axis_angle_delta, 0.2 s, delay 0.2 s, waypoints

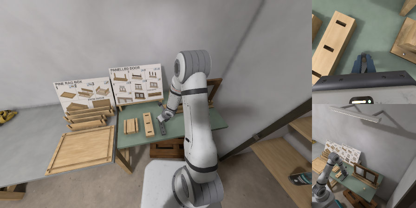R 504 148 41, 30 29 -91, 70 -71 0, 13. Base. Camera 3 155 766, 68 4 -73, 6 -100 0

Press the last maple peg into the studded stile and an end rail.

position: 0.0 0.0 0.6; rotation: 0.23 -0.95 -0.23 0.3; gripper: 0.1
base: 0.0 0.0 0.0
